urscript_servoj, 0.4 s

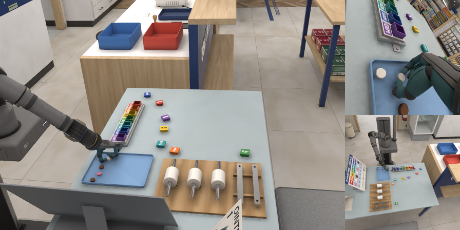R joints 53 52 43 109 9 15 -79, 497 -26 842, 0 0 -100, 74 68 0, 8, tips 15 24 91, 15 53 91, 5 36 63. Torso joints 582. Base. Camera 939 -1057 1682, -15 84 -51, 99 15 -5
servoj([0.9282, 0.8994, 0.7465, 1.8951, 0.1633, 0.2573, -1.3721])
rq_move(231)
set_thumb([0.015, 0.024, 0.091])
set_index([0.015, 0.053, 0.091])
set_middle([0.005, 0.036, 0.063])
set_torso([0.582])
set_base([0.000, 0.000, 0.0000])

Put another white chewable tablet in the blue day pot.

servoj([0.9277, 0.9003, 0.7456, 1.8951, 0.1627, 0.2566, -1.3723])
rq_move(244)
set_thumb([0.015, 0.027, 0.089])
set_index([0.016, 0.048, 0.089])
set_middle([0.005, 0.036, 0.060])
